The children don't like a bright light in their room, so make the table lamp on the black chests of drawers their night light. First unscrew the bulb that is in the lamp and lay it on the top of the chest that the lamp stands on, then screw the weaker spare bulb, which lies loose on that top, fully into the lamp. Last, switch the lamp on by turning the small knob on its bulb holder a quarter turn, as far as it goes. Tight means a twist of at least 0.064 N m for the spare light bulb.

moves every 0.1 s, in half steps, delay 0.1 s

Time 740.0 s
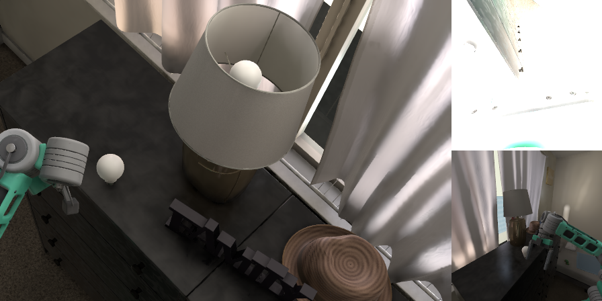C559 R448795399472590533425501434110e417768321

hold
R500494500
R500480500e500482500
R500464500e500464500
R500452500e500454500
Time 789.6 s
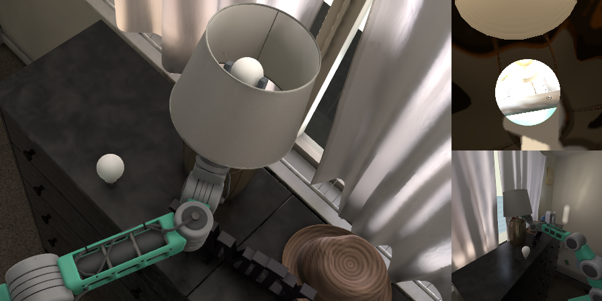C559 R543711417516416552412512546066e461774332

R500500500500518500500
R498498502500540500500
R500498502500558500500
R500500502500568500500
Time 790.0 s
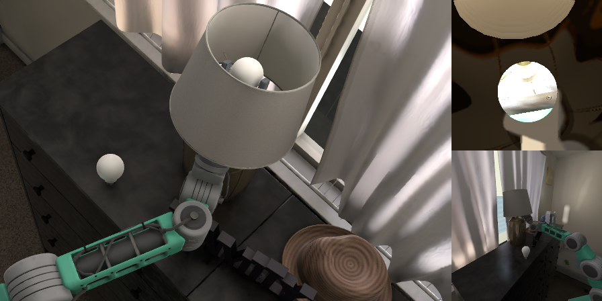C559 R543711417522416549418512556066e456770332

R500502502500568500490
R500502498500558502500
R500500496500542502500
R498498498
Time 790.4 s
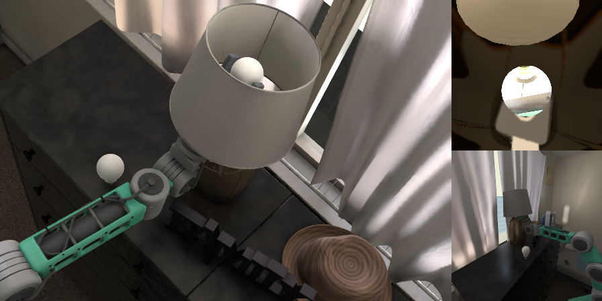C559 R543711417542416534454513588064e442763335

R498498500502498500500
R498498502502476500500
R498498502500460500497
R498498502500448500500
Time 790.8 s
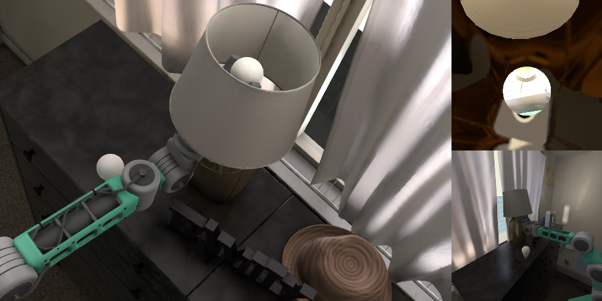C559 R543711417540416536449512585058e444763333

R498498502500442500500
R498498500500442500500
R498498500500446498508
R498498500500458498500
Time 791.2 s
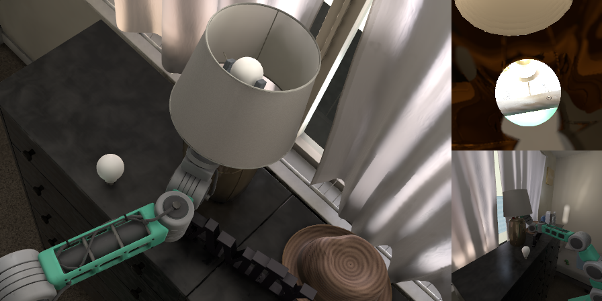C559 R543711416524416549419511558058e456770332

R500498498500472498500
R500500500500494498500
R502502500500514498500
R498498502500538500500
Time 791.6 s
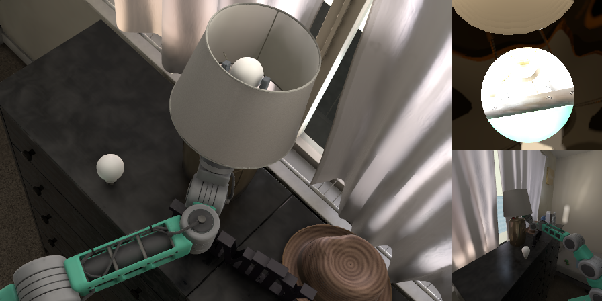C559 R543711416516416551412512546066e460773332

R500498502500558500500
R498500502500566500500
R502502500500568502490
R500502498500558502500
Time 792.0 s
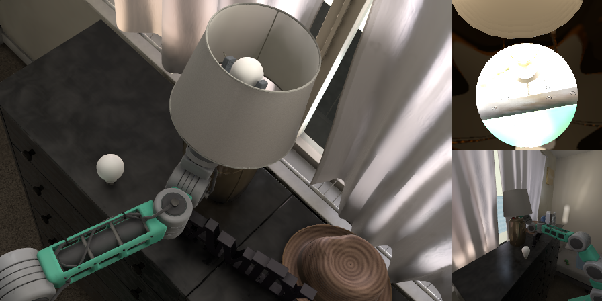C559 R543711417534416541437512577066e446764333

R496500498500544502500
hold
R500500500502500500500
R500500502500478500500
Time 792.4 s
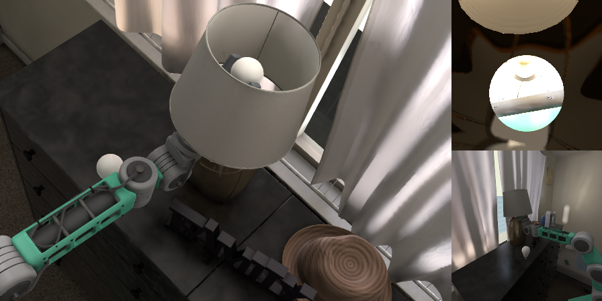C559 R543711417544416532458512590059e442763336

R500500502500462500500
R500500502500450500497
R500500502500442500500
R498500502500442500500
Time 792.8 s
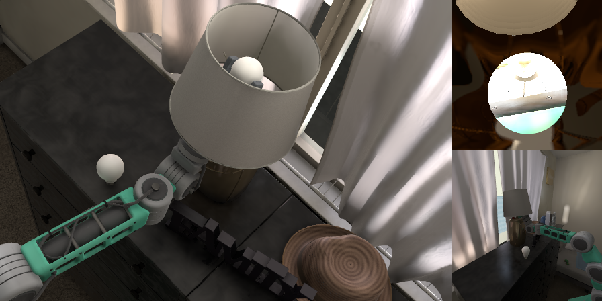C559 R543711417533416543434512574058e449765332

R498500500500446498500
R500500500500456498500
R500500500500468498500
R500500500498482498500
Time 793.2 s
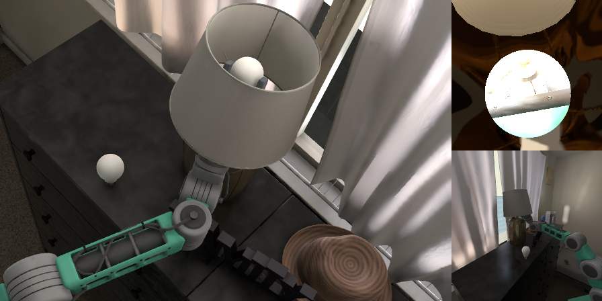C559 R543710416518416550414511549058e459772332

hold
hold
R500500502500502500508
R500500502500512500500
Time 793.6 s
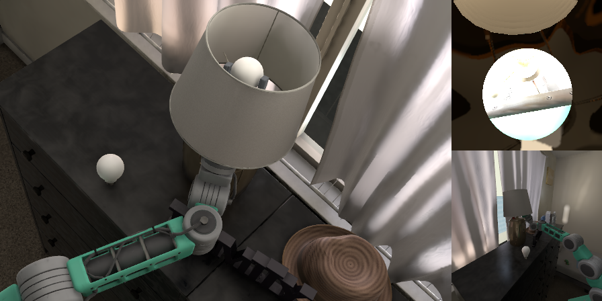C559 R543710416514416552410512542058e462775332

R500500502500526500500
R502500504500546500500
R502500504500560500500
R498500502500566500500
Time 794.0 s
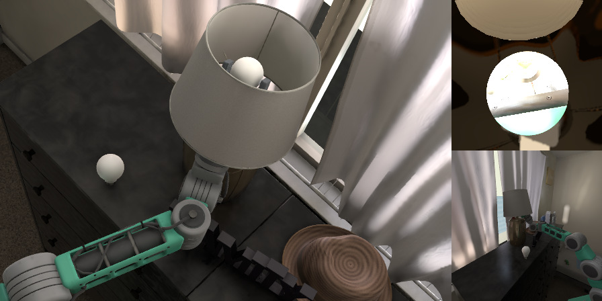C559 R543711417525415547423512562066e452767332

R498500498500568502490
R498500498500556502500
R496500498500538502500
R500500498500516502500
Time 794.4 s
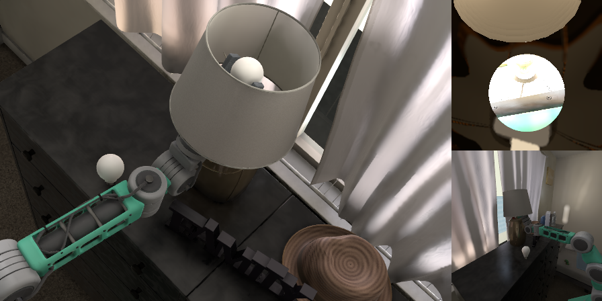C559 R543711417541416535452513587066e443763335

R500498500502494500500
R500498502502472500500
R500498504500458500500
R498500502500448500497
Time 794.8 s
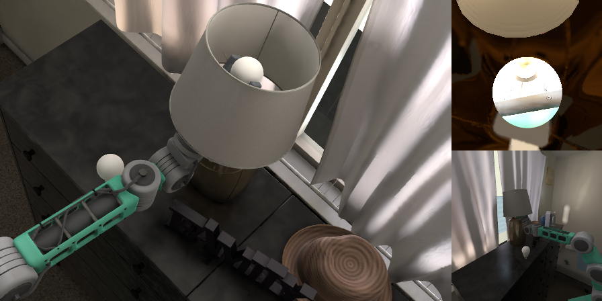C559 R543711417540416537447512584058e444763333

R498500502500442498500
R500500500500442498500
R500500498500446498508
R498500500498460498500
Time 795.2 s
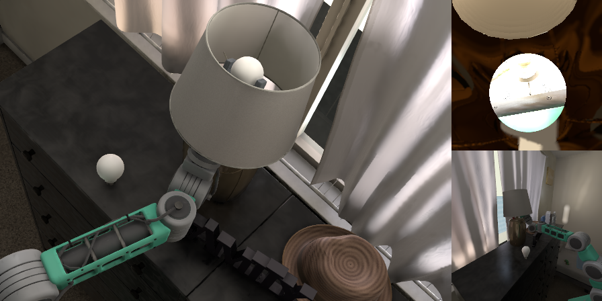C559 R543711417523415548419511557058e457771332

R500500500498474498500
R500500500500496500500
R502500498500520500500
R498498502500542500500
